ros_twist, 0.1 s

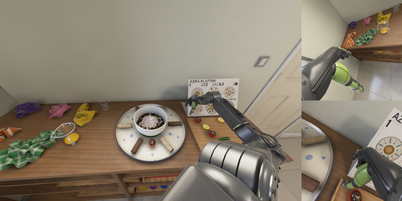R 342 -648 98, 15 15 -98, 82 -57 4, 50, tips 15 2 124, 15 92 126, 7 44 74, -10 40 66, -21 39 59. L 290 439 469, 0 0 -100, -100 0 0, 96, tips 15 12 123, 21 -106 124, 4 -106 125, -13 -107 122, -28 -104 102. Base. Head -40 37. Camera 86 -56 614, 61 -51 -60, -64 -77 0

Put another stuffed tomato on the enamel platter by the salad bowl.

right_twist: {linear: {x: -0.163, y: -0.132, z: -0.001}, angular: {x: 0.11, y: -0.13, z: -0.67}}
right_gripper: {position: 0.050}
right_thumb: {thumb_x: 0.000, thumb_y: 0.000, thumb_z: 0.000}
right_index: {index_x: 0.000, index_y: 0.000, index_z: 0.000}
right_middle: {middle_x: 0.000, middle_y: 0.000, middle_z: 0.000}
right_ring: {ring_x: 0.000, ring_y: 0.000, ring_z: 0.000}
right_little: {little_x: 0.000, little_y: 0.000, little_z: 0.000}
left_twist: {linear: {x: 0.000, y: 0.000, z: 0.000}, angular: {x: 0.00, y: 0.00, z: 0.00}}
left_gripper: {position: 0.096}
left_thumb: {thumb_x: 0.000, thumb_y: 0.000, thumb_z: 0.000}
left_index: {index_x: 0.000, index_y: 0.000, index_z: 0.000}
left_middle: {middle_x: 0.000, middle_y: 0.000, middle_z: 0.000}
left_ring: {ring_x: 0.000, ring_y: 0.000, ring_z: 0.000}
left_little: {little_x: 0.000, little_y: 0.000, little_z: 0.000}
cmd_vel: {linear: {x: 0.000, y: 0.000}, angular: {z: 0.00}}
head: {pan: 0.00, tilt: 0.00}
